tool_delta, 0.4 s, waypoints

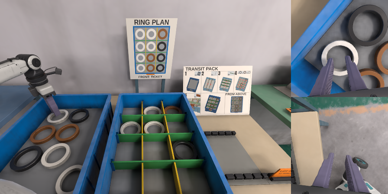R 520 335 -22, 0 100 0, -19 0 -98, 28. L -456 445 494, 0 100 0, 79 0 -62, 28. Base. Camera 1290, 0 58 81, 100 0 0

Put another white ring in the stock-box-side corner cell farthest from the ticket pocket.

L501501511500500499500 B500500500
